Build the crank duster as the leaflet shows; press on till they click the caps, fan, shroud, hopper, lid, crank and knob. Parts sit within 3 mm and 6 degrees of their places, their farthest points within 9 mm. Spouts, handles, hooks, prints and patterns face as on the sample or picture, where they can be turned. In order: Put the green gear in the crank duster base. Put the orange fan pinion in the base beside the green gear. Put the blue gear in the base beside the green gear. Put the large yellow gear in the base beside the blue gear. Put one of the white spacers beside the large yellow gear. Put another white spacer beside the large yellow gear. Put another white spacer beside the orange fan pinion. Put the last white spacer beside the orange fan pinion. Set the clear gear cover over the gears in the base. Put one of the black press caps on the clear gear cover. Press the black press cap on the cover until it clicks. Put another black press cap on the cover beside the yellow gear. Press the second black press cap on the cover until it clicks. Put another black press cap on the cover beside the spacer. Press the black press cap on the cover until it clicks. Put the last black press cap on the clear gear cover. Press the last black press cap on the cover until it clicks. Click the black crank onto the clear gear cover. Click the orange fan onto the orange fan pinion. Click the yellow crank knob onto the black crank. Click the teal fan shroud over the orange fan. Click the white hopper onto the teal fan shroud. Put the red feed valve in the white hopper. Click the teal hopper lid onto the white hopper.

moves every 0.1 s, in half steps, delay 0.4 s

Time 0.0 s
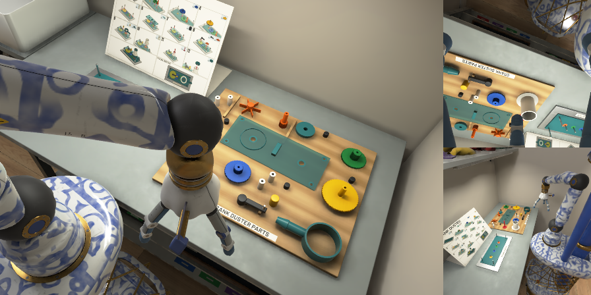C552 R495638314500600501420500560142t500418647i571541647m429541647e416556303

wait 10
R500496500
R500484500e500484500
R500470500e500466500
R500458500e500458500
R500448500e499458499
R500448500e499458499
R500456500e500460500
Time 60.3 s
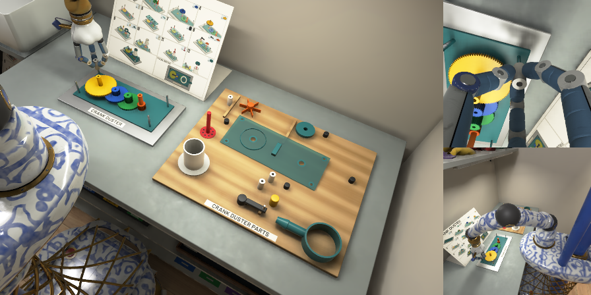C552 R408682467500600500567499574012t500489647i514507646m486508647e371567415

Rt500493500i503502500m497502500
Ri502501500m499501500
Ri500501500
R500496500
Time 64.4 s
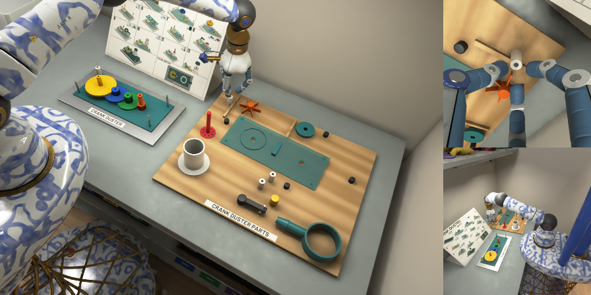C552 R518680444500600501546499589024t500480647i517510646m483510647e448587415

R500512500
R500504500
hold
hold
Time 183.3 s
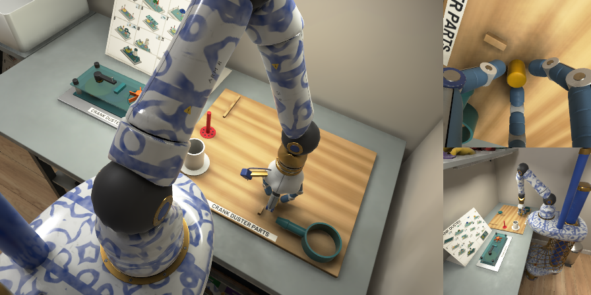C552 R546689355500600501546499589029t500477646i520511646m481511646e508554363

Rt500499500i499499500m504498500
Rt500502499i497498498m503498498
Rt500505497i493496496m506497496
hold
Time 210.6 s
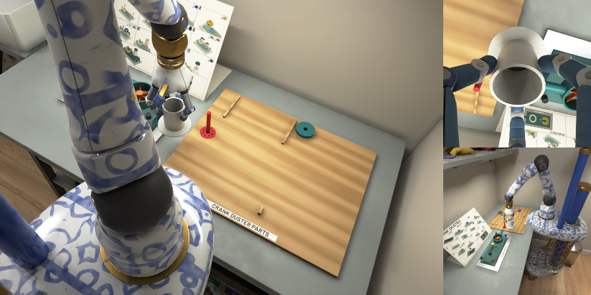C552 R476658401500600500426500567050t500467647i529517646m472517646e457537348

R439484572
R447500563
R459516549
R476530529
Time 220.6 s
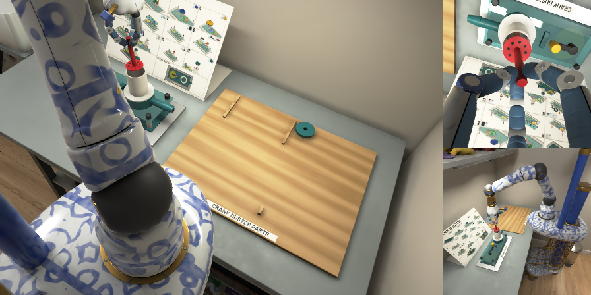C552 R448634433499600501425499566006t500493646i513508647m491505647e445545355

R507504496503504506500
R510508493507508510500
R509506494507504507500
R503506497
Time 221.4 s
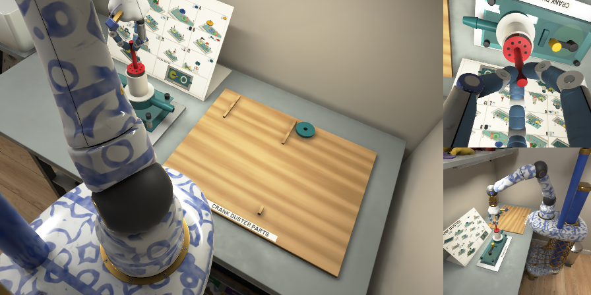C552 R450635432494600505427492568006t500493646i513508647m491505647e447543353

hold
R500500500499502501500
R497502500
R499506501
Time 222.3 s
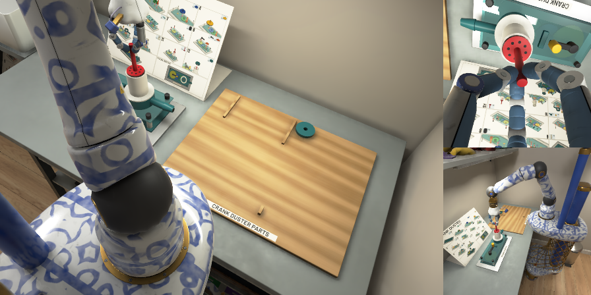C552 R449637432494600504428493569006t500493646i513508647m491505647e447544354

hold
hold
R500514500
R500532500
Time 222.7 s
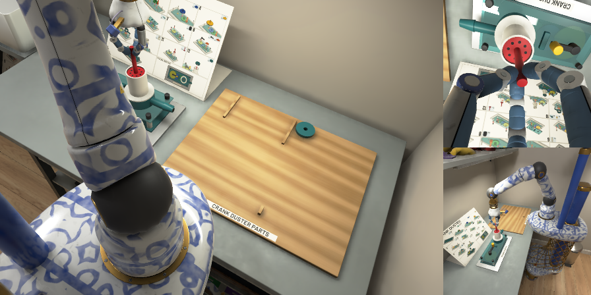C552 R449639432494600504428493569006t500493646i513508647m491505647e447544355

R500540500
R500542500
R500542500
R500542500
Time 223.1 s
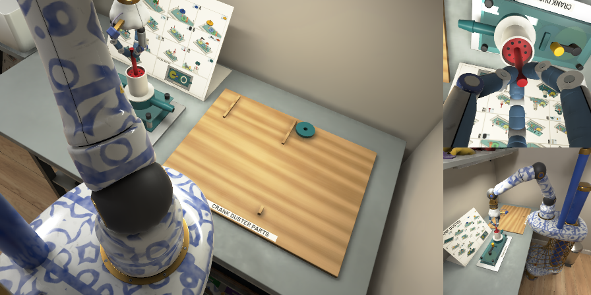C552 R449642432494600504428493569006t500493646i513508647m491505647e447545355

R501534499i491494495m509497495e491514511
R501520499
R499508499
R500504500
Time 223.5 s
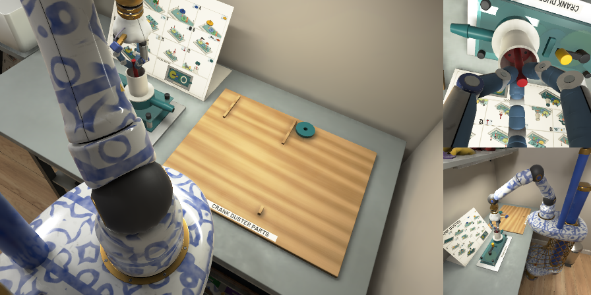C552 R449651432494600504428493569006t500493646i513508647m491505647e446548359

hold
hold
hold
R500498500t500504498i492496496m506497497
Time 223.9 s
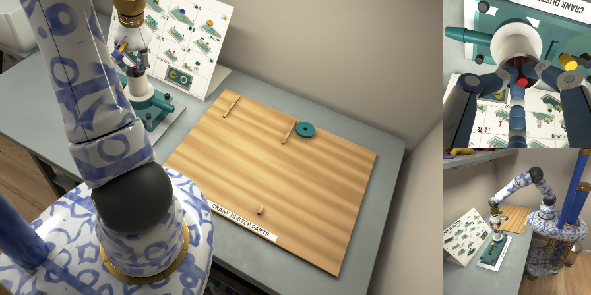C552 R449655432494600504428493569006t500493646i514507647m491506646e445550361

R500496500t500501499i497499499m502499499
Rt500499500i501500500m499500500
R500496500t500499500i501501500m499501500
R500494500t500498500i502501500m499501500
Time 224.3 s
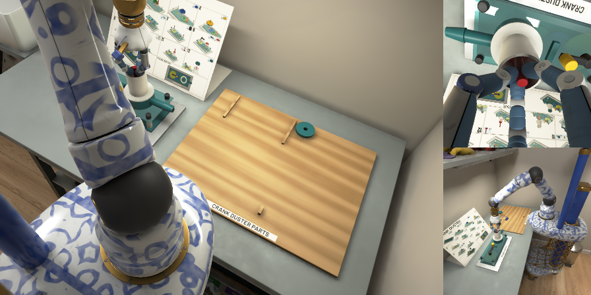C552 R449656432494600504428493569006t500493646i514507647m491506646e445550361

R501490499t500498500m498501500
R509476497t500493500i504503500m495503500
R520462497t500487500i508505500m491505500
R548464495500498500500t500483500i512508500m487507500
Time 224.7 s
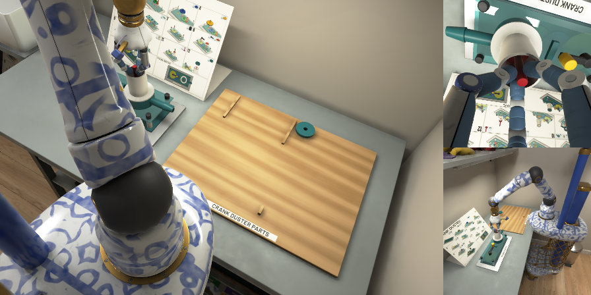C552 R449655432494600504428493569010t500491647i515508647m489507647e445550361

R578478491t500481500i515509500m484509500
R592498488499496499500t500482500i516510500m483509500
R599514487499496499500t500482500i516510500m483509500e534500517
R601524488499496499500t500486500i512507499m487507500e534506523
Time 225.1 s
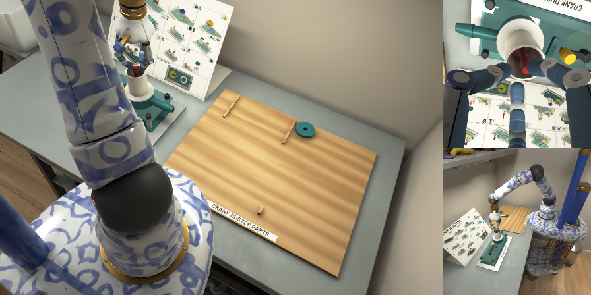C552 R453649432494600504428492569025t500481647i521511647m483510647e447547359

R601530488499496499500i506503499e538510524
R599530487499496499500i501500500e539514526
R599530487500494497500i499499500m499501500
R599530487500494497500
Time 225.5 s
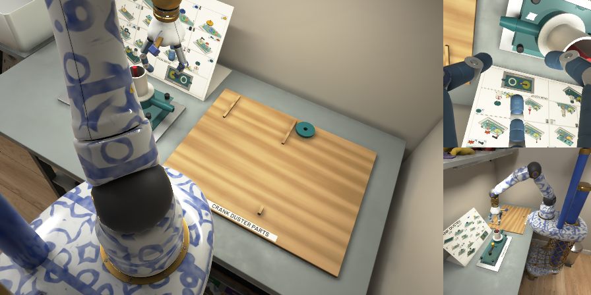C552 R474649429494600504426493567070t500458647i539523647m464520647e455545360

R598530488500494497500
R598528488500494497500
R598528488499496496500
R598530488500496497500e549532527
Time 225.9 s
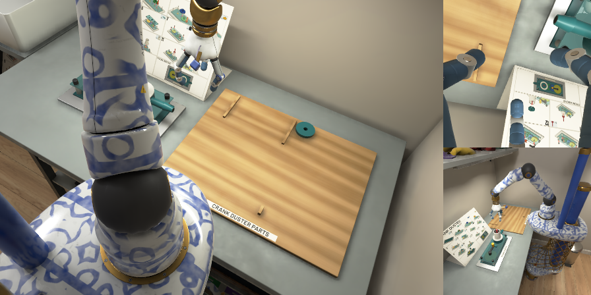C552 R496656427495600503423494564079t500452647i542524647m459524647e464548366

R599530490500494497500
R598530488500494497500
R599530487500496497500
R601528488500496497500
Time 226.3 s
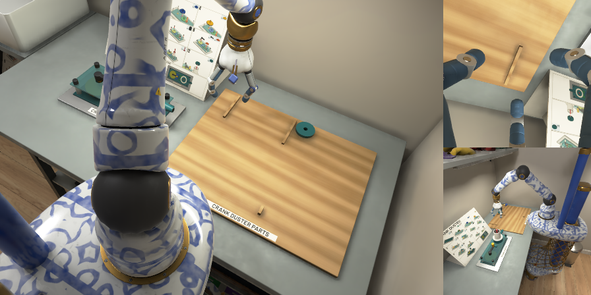C552 R518663425497600502420496560079t500452647i542524647m459524647e476553371

R598528488500494497500
R599530487e562548509
R596530487500496497500e561552508
R596532490e564556502
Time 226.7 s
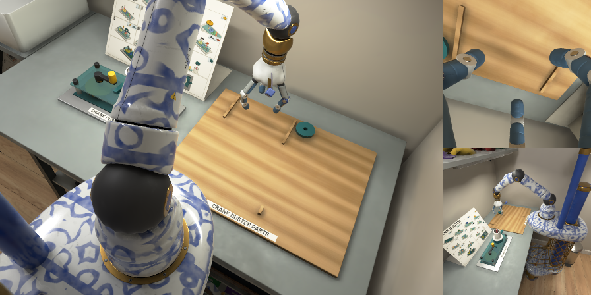C552 R540670422498600501418497557079t500452647i542524647m459524647e489561376

R591534490501498499500e561556496
R565536492501498499500
R540534495
R516520499
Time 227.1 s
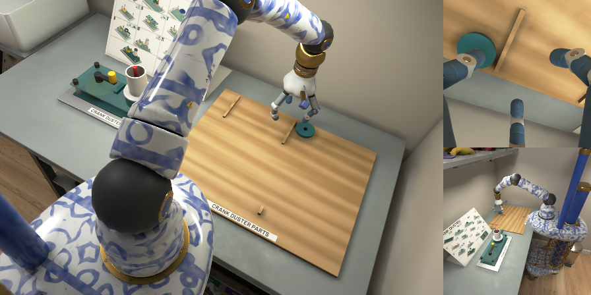C552 R562677420499600501416499554079t500452647i542524647m459524647e504572378

R503506500
hold
hold
R500510500t500503500i497499500m502499500
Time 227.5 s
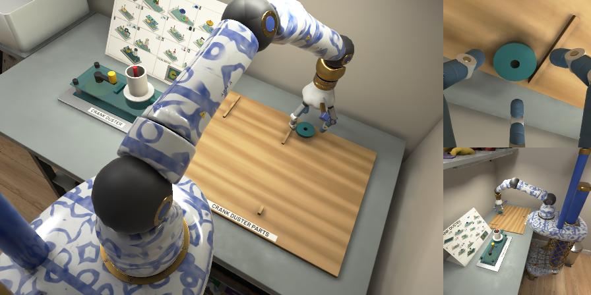C552 R575684419499600501415499553079t500452647i542524647m459524647e515583378

R500522500t500505500i496498500m504498500
R501526501t500505500i496498500
R500524500t500505500i496497500m504497500
R500520497t500505500i496497500m504497500
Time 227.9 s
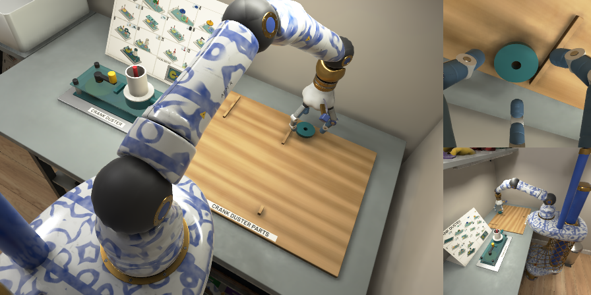C552 R575685419499600501415499553079t500452647i542524647m459524647e515583378

R500512500t500505500i496497500m505497500
Rt500505500i495498500m505498500
Rt500505500i495498500m505497500
R500500500t500505500i495498500m505497500
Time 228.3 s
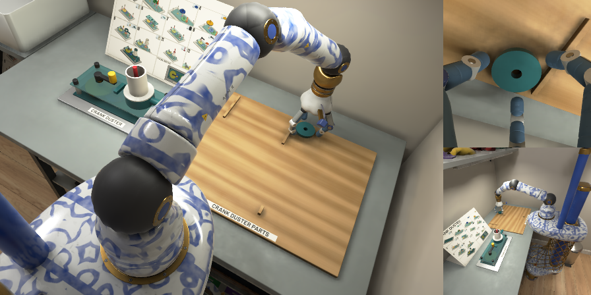C552 R575690419499600501415499553068t500458647i537521647m463521647e517587379

Rt500505500i495497500m505497500
Rt500501500i500499500m505497500
Rt500503499i496497499m504498499
R500496500t500507498i492495497m508496497
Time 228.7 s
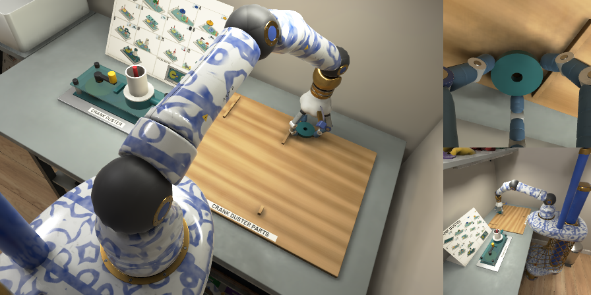C552 R575691419499600501415499553056t500465647i532519647m469518647e517588379

R497482500t500509497i488494496m510494496
R487466501
R465450504i490495497
R442440507
R422444509499500499500
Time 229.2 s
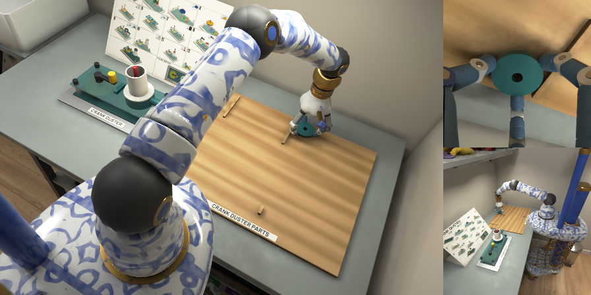C552 R575691419499600501415499553052t500466647i531518647m471517647e517588379

R409454510e426440502
R402460512e425446501
R401466513e431452495
R401468513e432458491
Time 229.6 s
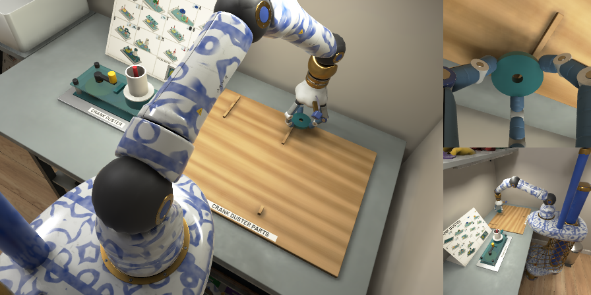C552 R568681420500600502415499553051t500467646i530518646m471517647e510577378

R401468513e434460487
R402466512e437464484
R402466512e437466481
R401466513e438470480
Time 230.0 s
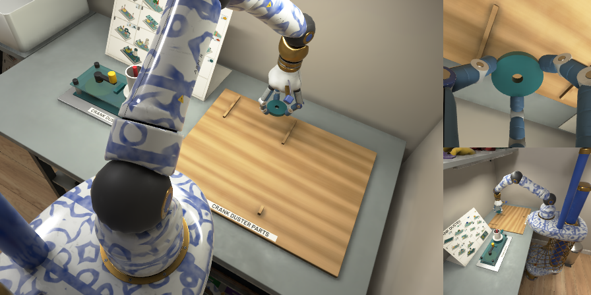C552 R547672422501600501416500553051t500467646i530518646m471517647e494564378

R401468513e442472478
R404468513e446476477
R402468512e448478475
R402468512e451480476
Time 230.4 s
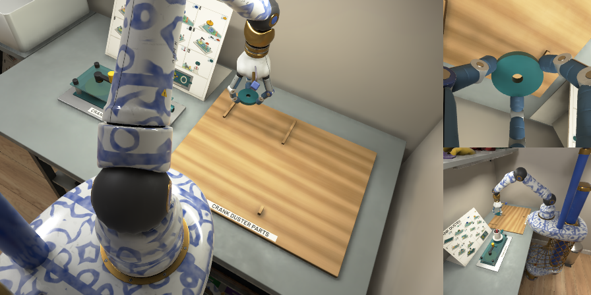C552 R525665424501600501415500553051t500467646i530518646m471517647e479556374

R402468512e454484476
R404468513e456488476
R404468513e459490476
R404468513e462492478
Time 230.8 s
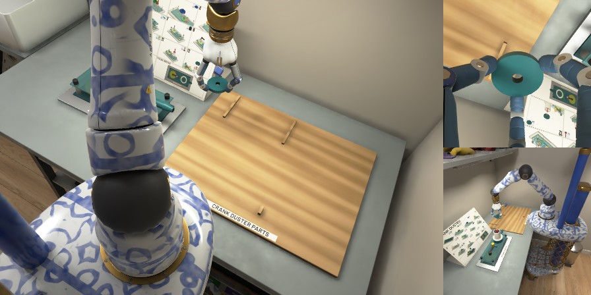C552 R503658427501600501415500553051t500467646i530518646m471517647e467550368

R404468513500500503500e463494480
R404468513
R405470512
R414480512
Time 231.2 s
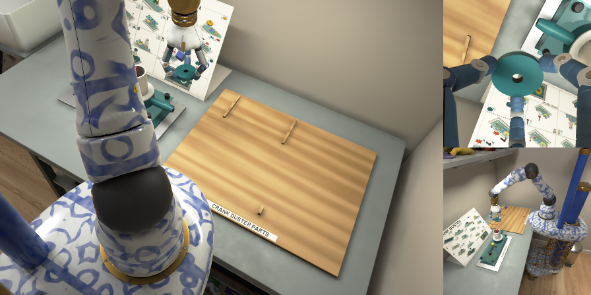C552 R481650429501600501415500553051t500467646i530518646m471517647e456547362

R426492511
R455514505
R484530501
R497522500
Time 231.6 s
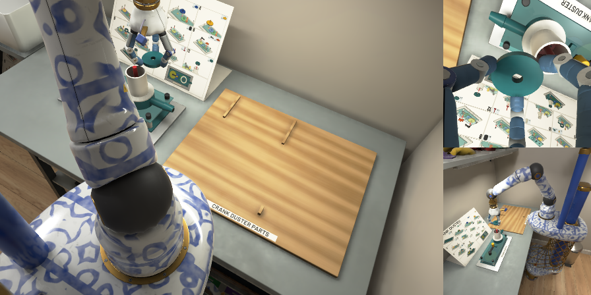C552 R459643432500600501416499554051t500467646i530518646m471517647e449546358

R500508500
hold
hold
R501506499503500500500
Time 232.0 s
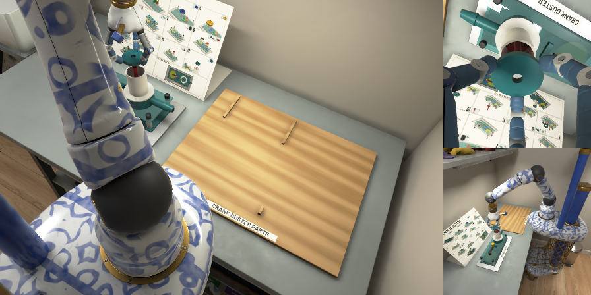C552 R448646433499600500415499553051t500467646i530518646m471517647e445548359

R501514499e490504498
R500516497e490506501
R500514500
R503512500
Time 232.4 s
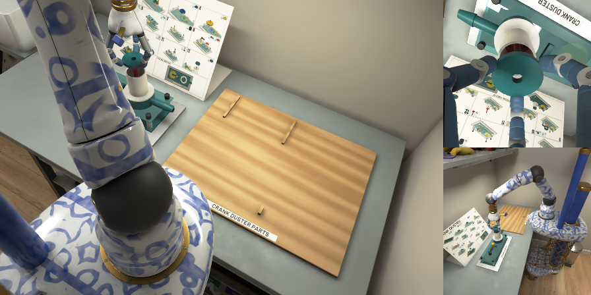C552 R448647433499600500415499553051t500467646i530518646m471517647e445548359

R501512499
R500512500
R500512500
R500512500
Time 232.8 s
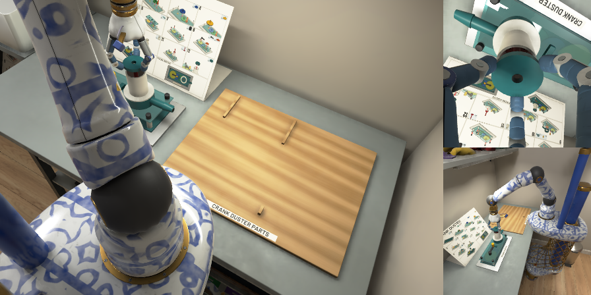C552 R448650433499600502415498553051t500467646i530518646m471517647e443549360

hold
hold
R500500500
R500490500
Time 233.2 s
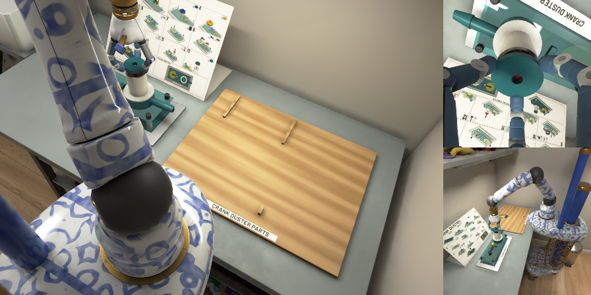C552 R448652433499600502415498553051t500467646i530517646m471517646e443550360

R499484499
R499480499
hold
hold
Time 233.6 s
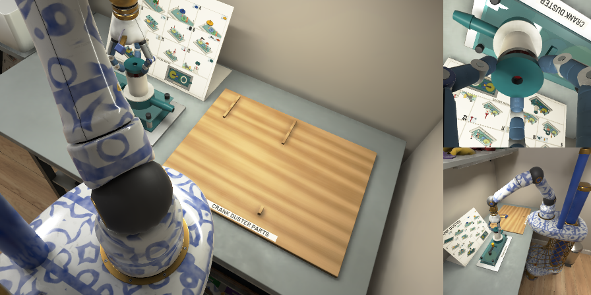C552 R449652433499600502415498553051t500467646i530517646m471517646e443550360

hold
R500500500503500494500i490496498m511494496
R500502500506500489500
hold
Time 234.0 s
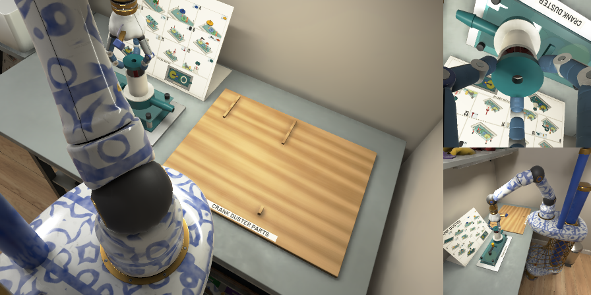C552 R448649432499600502415498553051t500467646i530517646m471517646e444549359

R500502500
R500506500
R499510499
R499512499
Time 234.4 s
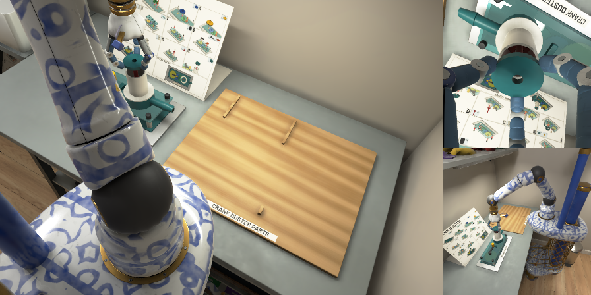C552 R448649433503600504415501553051t500467646i530518646m471517646e442549358

R500512500
R501512501
R501512501
hold
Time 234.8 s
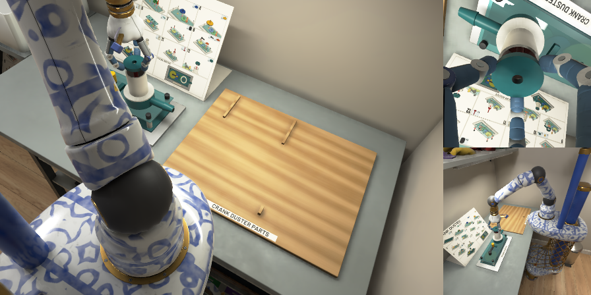C552 R448650433504600504415501553051t500467646i530518646m471517646e442549358

hold
hold
hold
R499500499
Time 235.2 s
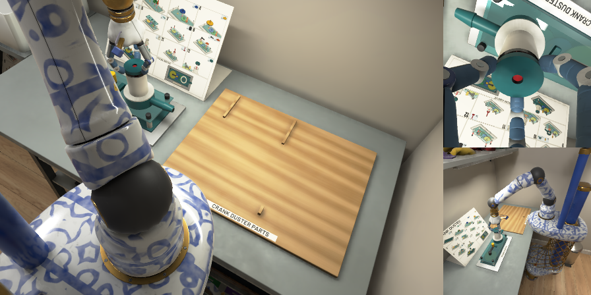C552 R448653433504600504415501553051t500467646i530518646m471517646e441550359

R499502499
R501508499
R501512499
R500508500
hold
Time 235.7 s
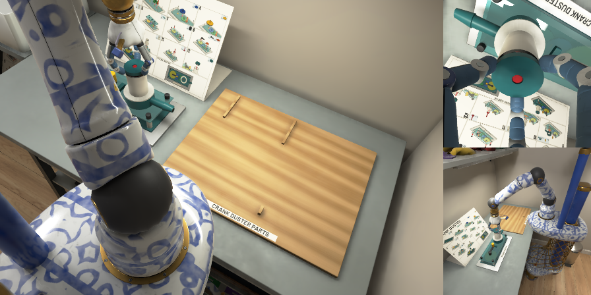C552 R448653433504600504415501553051t500467646i530518646m471517646e441550359

hold
Rt500511497i485494495m516491494
Rt500523491i469485485m531482484
Rt500536481i456476470m544474468
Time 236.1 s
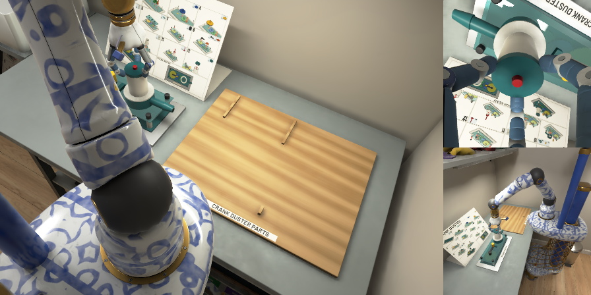C552 R448655433504600504415501553051t500467646i530518646m471517646e441551360

Rt500539478i454474465m547473462
R501508501m548473462
R501514501i455475466
R500518500
R500526500i455476467
